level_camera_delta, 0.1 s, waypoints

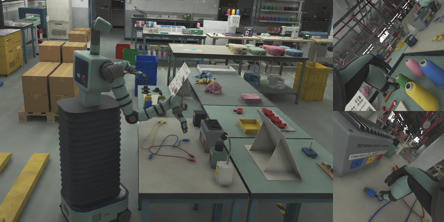R 159 837 1937, 19 98 -4, 28 -10 -95, 25, tips 13 21 104, 17 58 105, 3 58 105. L -153 715 2591, 42 91 -8, -87 42 24, 40, tips 13 -13 105, 18 -66 105, 3 -65 105. Base. Camera 914, 2 34 94, 100 -5 0

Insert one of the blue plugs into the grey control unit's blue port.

R508559497505500524501t500499500i500500500m500500500 L500500500499500501501t500501499i500499500m500500500 B500500501
